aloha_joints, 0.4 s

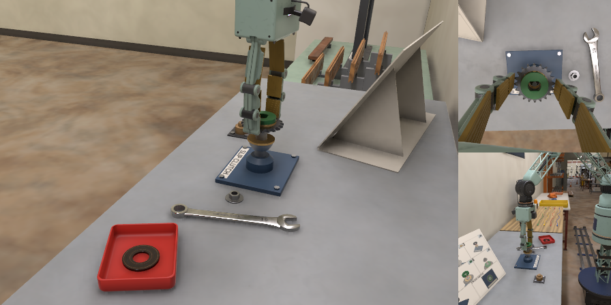R joints -46 54 80 0 46 56, 676 659 132, 0 0 -100, -19 -98 0, 86. Torso joints 229. Camera 874 -124 457, -29 84 -46, 94 33 2
[-0.795, 0.940, 1.395, -0.001, 0.803, 0.986, 0.49, 0.229]

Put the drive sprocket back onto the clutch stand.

[-0.796, 0.946, 1.401, -0.001, 0.789, 0.987, 0.43, 0.229]
